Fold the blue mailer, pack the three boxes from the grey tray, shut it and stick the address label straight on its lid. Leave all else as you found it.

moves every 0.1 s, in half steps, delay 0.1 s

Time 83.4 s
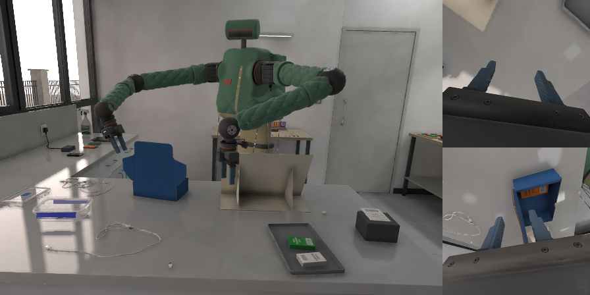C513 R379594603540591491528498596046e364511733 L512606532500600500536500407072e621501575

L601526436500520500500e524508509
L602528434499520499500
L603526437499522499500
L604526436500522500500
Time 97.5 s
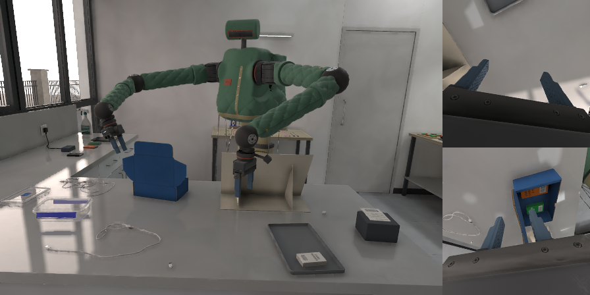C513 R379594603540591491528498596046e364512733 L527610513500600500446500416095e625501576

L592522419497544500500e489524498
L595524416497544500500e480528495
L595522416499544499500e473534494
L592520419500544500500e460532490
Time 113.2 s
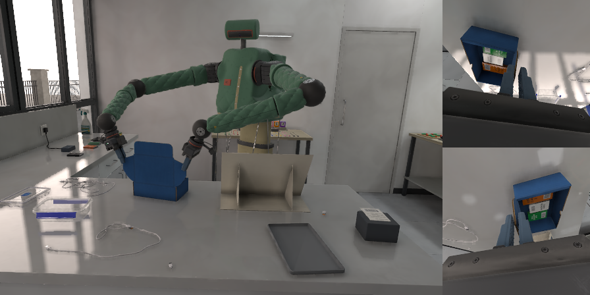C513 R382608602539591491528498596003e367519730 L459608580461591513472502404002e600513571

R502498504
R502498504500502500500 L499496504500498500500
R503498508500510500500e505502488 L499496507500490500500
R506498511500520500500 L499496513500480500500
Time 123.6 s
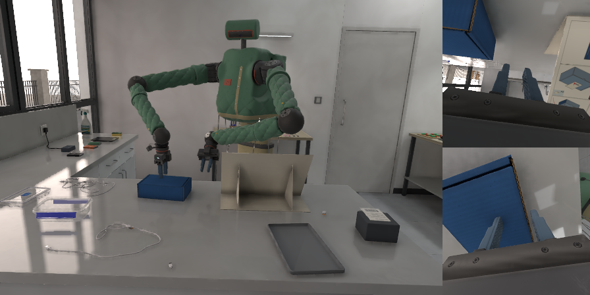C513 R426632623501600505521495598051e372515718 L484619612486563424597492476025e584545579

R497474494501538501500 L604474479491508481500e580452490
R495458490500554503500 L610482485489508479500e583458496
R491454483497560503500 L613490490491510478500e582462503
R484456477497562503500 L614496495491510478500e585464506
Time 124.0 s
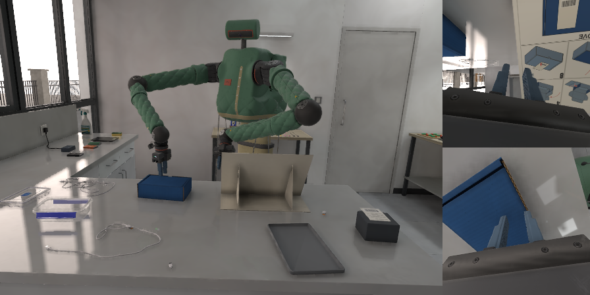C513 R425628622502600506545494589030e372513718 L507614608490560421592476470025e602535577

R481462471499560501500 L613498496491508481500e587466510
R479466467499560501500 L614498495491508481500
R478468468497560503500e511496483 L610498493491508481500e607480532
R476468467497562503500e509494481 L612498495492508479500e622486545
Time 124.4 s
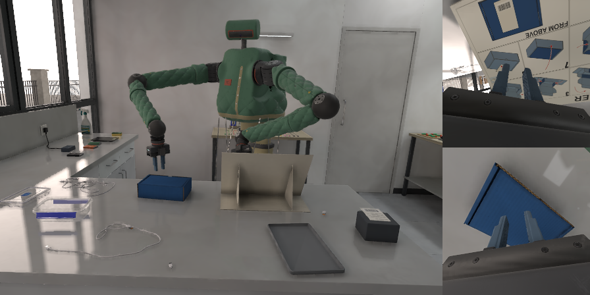C513 R422620615503600504579496561030e371511718 L531613606493556418586461466025e621527580

R476466467497562503500e511496480 L615498497491510478500e622480551
R476468470497560503500e512500481 L612498498491510481500e612472553
R475466468497560503500e512498478 L612498498491510481500e607464556
R475468468499560501500e513500477 L613498499491510481500
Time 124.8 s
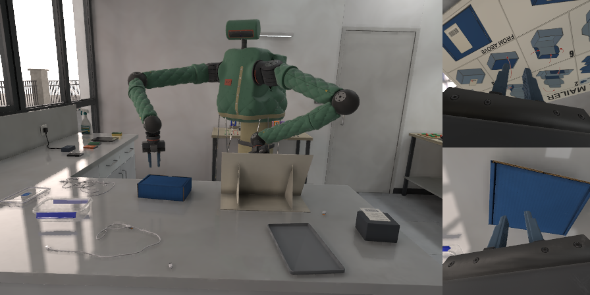C513 R417614608501600501598498521030e372508716 L554613604495552415576447463025e647523590

R479472472499552501500 L615496500489510479500
R484478479499542501500 L610496499491508481500
R491486489499524501500 L613498499491508481500
L613498499491508481500
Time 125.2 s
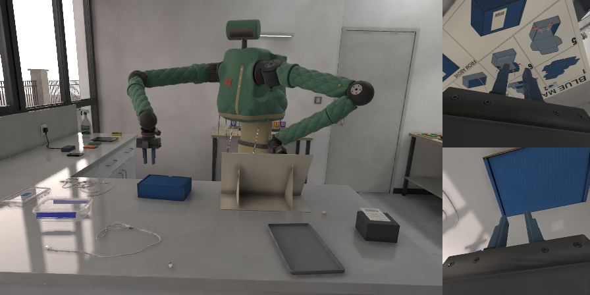C513 R413609602501600500599499487030e373507714 L575613604496547412566435462025e667512602

L612498500491510481500
R500498503500500500500 L612498500492510479500
L607498493492510479500
L605500481491508481500
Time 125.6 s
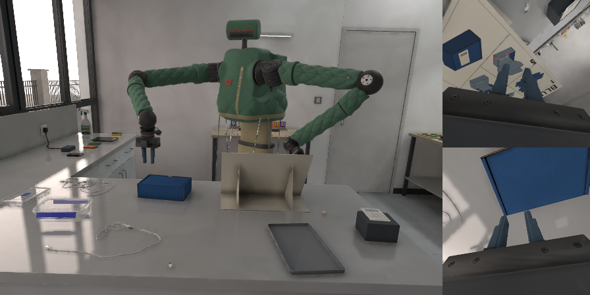C513 R412607601500600500598500480030e373507713 L602614603496542409552423462025e681500614

L593504461491508481500
L590508442491510481500
L585508432492510479500
L583508432491508481500
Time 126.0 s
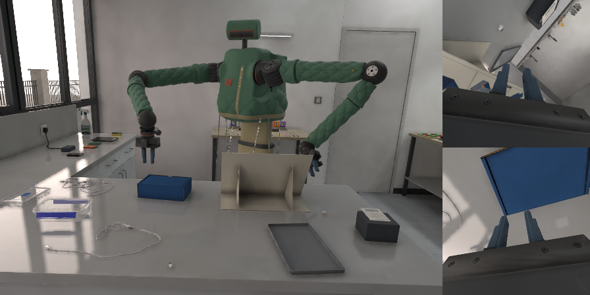C513 R412608601500600500598500480030e373507713 L623615595495537407537414464025e689489623

L584508428491508481500
L580510427492508479500
L575508420492510479500
L569510417491510481500
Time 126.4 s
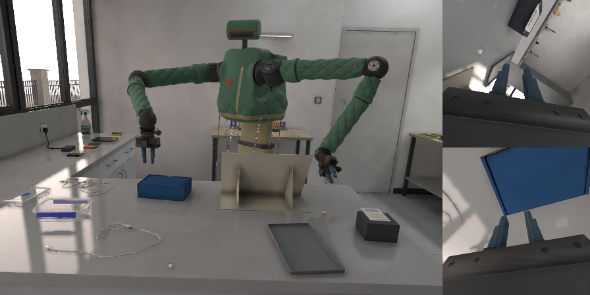C513 R412608601500600500598500480030e373507713 L638617581494532405524409468025e691484627

L565510416491508481500
L559510419491508481500
L553506426494508483500
L543506442495506487500
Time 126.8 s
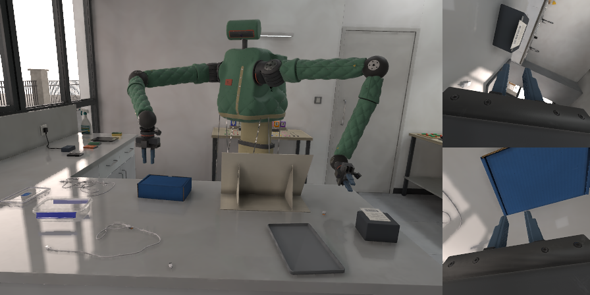C513 R412608601500600500598500480030e373507713 L654620561492526404506404473025e690484626

L531502461495504490500
L519500477496502493500e498516496
L510498490498500496500e498512496
Le496508493
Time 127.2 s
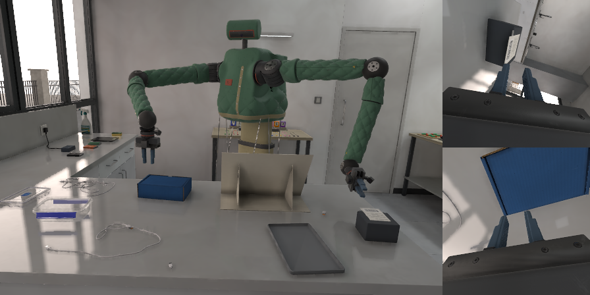C513 R412608601500600500598500480030e373507713 L661622551490524403498403476025e690486625

hold
hold
L498506490497500500500
L498520476494500500500
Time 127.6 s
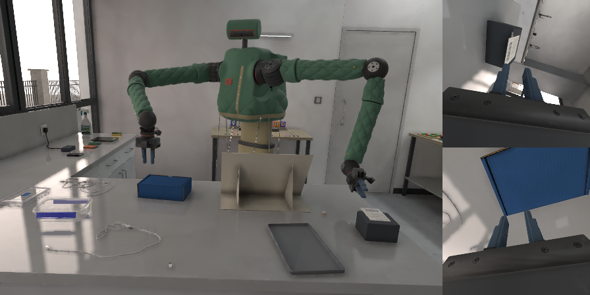C513 R412608601500600500598500480030e373507713 L661622550490524403498403476025e690486625

L494534459492500500500
L494540448490500502500
L494532448493500502500
L494518454
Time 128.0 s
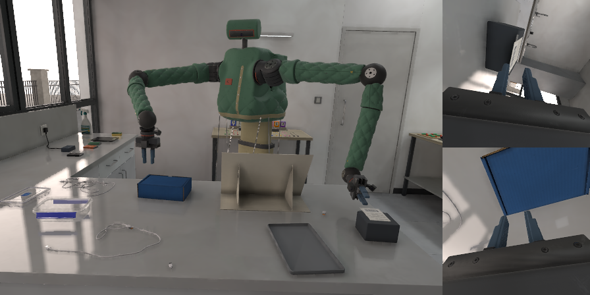C513 R412608601500600500598500480030e373507713 L660628542490519402498402481025e684495617

L494504462
L495500468
L498496482
L500496492
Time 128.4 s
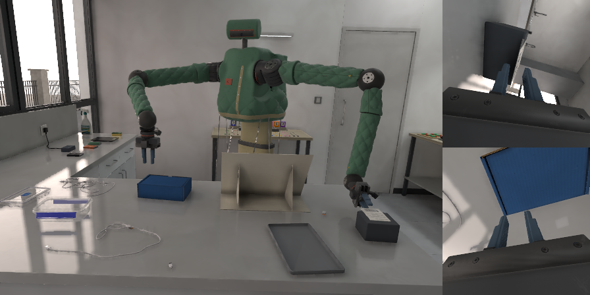C513 R412608601500600500598500480030e373506714 L659632534490518402498402482025e681499614

R500498503 L500498497
hold
hold
L499496504499500499474
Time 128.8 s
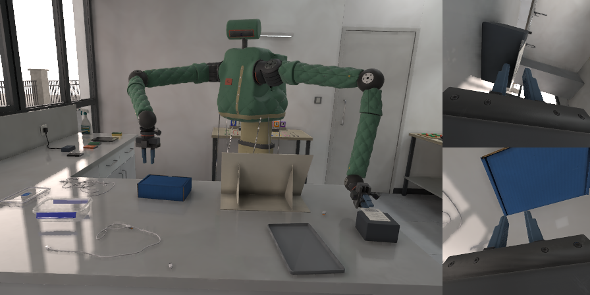C513 R412608601500600500598500480030e373506714 L659632531490518402498402482025e681499614

hold
hold
hold
hold
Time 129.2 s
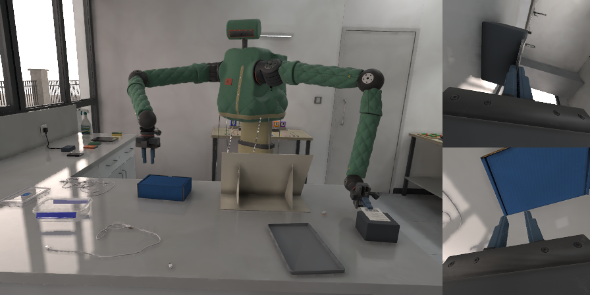C513 R412608601500600500598500480030e373506714 L659631531490517402498401483001e681499614

L500500503
hold
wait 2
L502496504
L502488507
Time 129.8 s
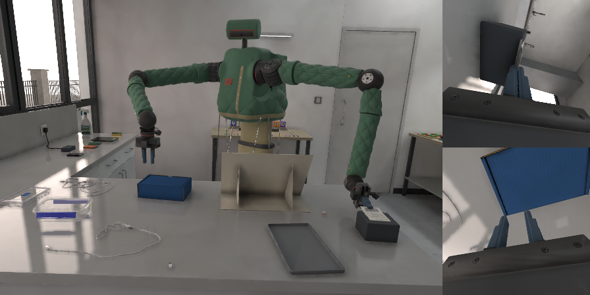C513 R412608601500600500598500480030e373507713 L659631531490516402498401484000e681500613

L502472510
L502454515
L501434517
L494424519
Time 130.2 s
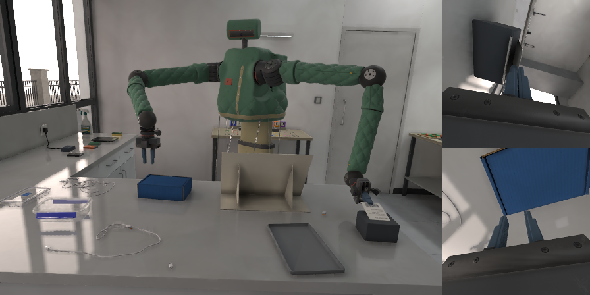C513 R412608601500600500598500480030e373506714 L659627532490517402498402483000e684495617

L478414523e536450547
L464410530e534452551
L453404533499502501500e534452557
L447404536e527450550
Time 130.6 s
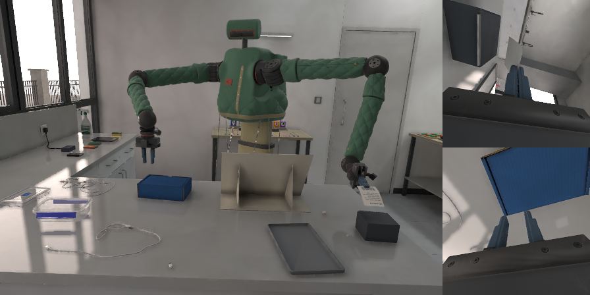C513 R412608601500600500598500480030e373507714 L654608538491518402498402483000e692483628

L446404537e524454550
L443406540e521458547
L438414543500502500500e515466539
L431422548
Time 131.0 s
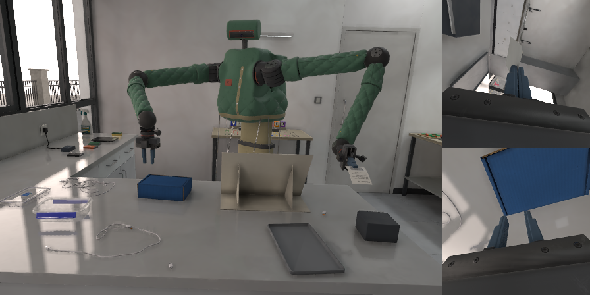C513 R412608601500600500598500480030e373507714 L642589545490517402498402483000e698472640

L427430552
L421436552
L415444550
L410456544
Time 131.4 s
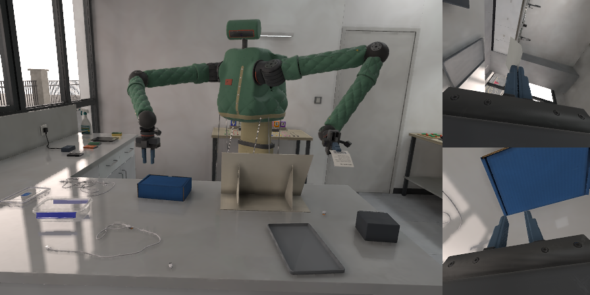C513 R412608601500600500598500480030e373507713 L626575556489518402498402482000e700465647

L401474536
L392490531499502501500
L388498526
L391498526
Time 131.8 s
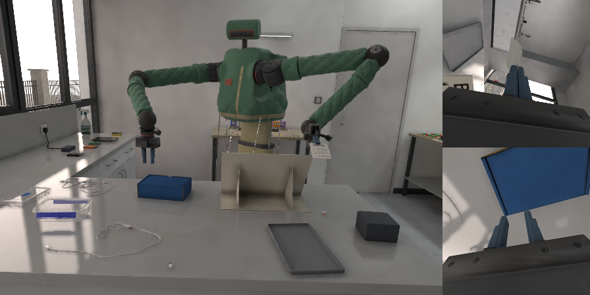C513 R412608601500600500598500480030e373507713 L605571562489518402498402483000e698470641

L388498529
L388498529499502499500
L389498528
L392496528
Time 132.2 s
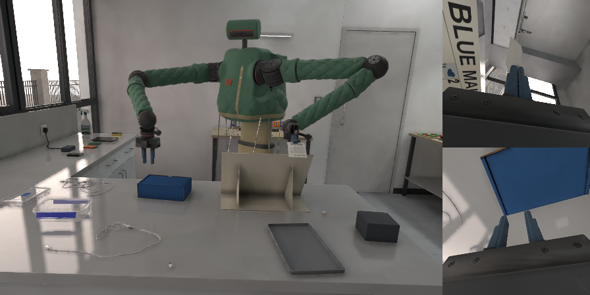C513 R412608601500600500598500480030e373507713 L582571567488517402498402483000e690483625

L389496528
L389498528
L389498528
L389498528500502500500e407578424
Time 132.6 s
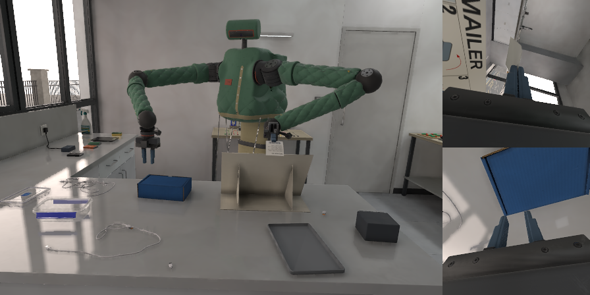C513 R412608601500600500598500480030e373507713 L558571573488517402498401483000e676500609

L391496529e398572427
L392496531e390570430
L389496534e383570435
L389498534e379568442
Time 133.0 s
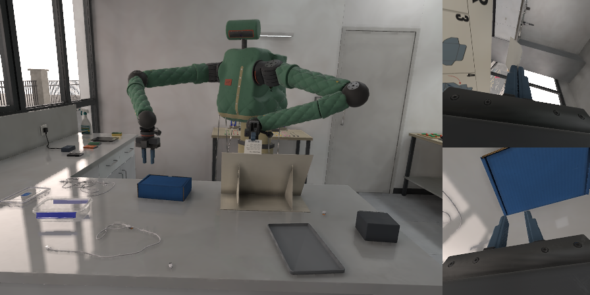C513 R412608601500600500598500480030e373507713 L536571578487517402497402483000e656515594

L389496534e377566450
L391498532e375560458
L388496532499502501500e371556465
L392498533e375550473
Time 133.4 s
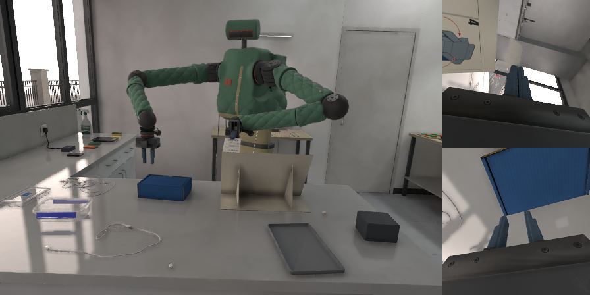C513 R412608601500600500598500480030e373507713 L512571584487517402498402483000e630529584

L396506535e376548480
L398514536e387568498
L404534542e407602523
L417552545e426614541
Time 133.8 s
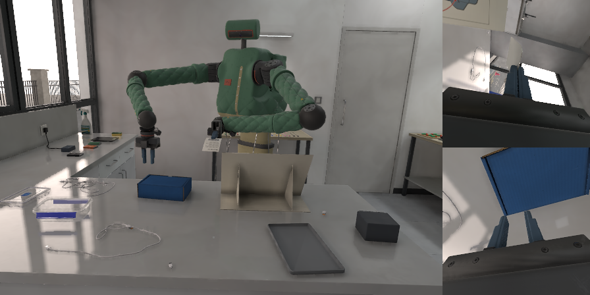C513 R412608601500600500598500480030e373506713 L490574591487517402498401483000e605541580

L418562550500502500500e424610546
L418560547e424594546
L417560545e431600559
L414562545e439616580
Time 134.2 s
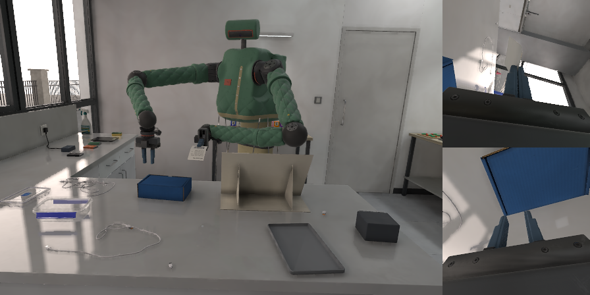C513 R412608601500600500598500480030e373506713 L472587600486517402498401483000e590563589

L415560541500502500500e447618592
L412556538e447616604
L409554536e446608611
L406556536e442602621
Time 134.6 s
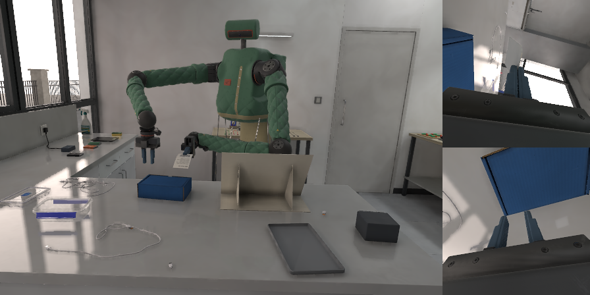C513 R412608601500600500598500480030e373506713 L454599608486518403498402483000e578587607

L412552533e443586617
L420550530e438558590
L433542525
L447532519
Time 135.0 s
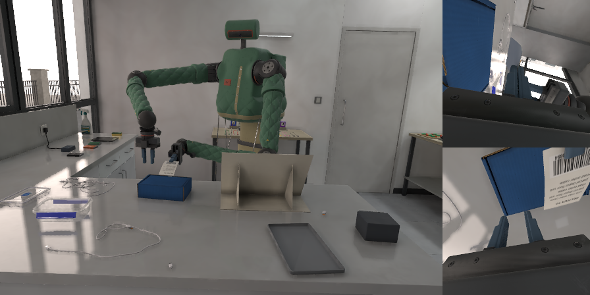C513 R412608601500600500598500480030e373506713 L436611614486517402497402483000e566605630

L459530514
R506500500 L471530511500502500500
R518514501 L485532508
R534534499500496500500 L497536506503502500500
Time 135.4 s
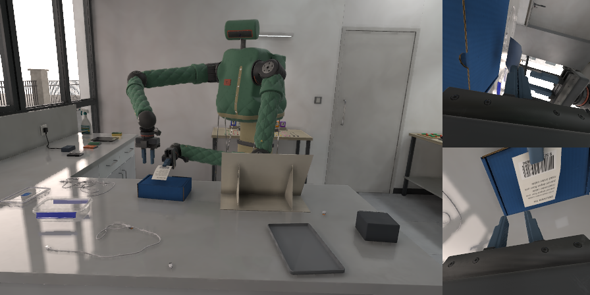C513 R412608601500600500598500480030e373507713 L428618617486517403497401483000e558607636

R551556495500494500500e530544465 L503540508513502498500
R559566492499494501500e535544459 L505542510521500498500
R551554495499494501500 L505536510524500498500
R531530499 L503526506520500496500
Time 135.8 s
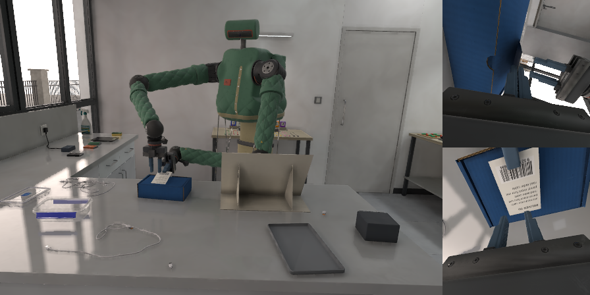C513 R422621600500600500599500484030e378513708 L428627618486527405496404473000e558609639

R513510501500498500500 L502510504513500498500
hold
L500498503500500500500
hold
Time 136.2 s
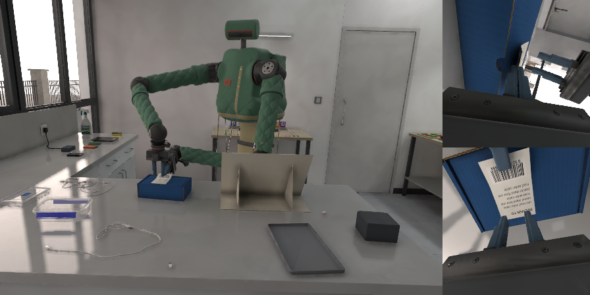C513 R425624600500600500599500485030e380515706 L428630619486535407495406466000e559610641

hold
hold
R503496500 L506496500
R504496498
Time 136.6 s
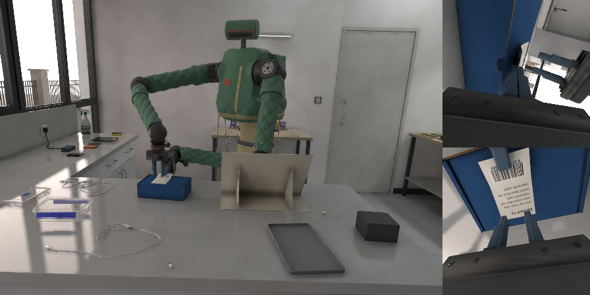C513 R425623600500600500599500485030e379515706 L428630619486534407495406466000e558610642

L504496498
hold
hold
hold
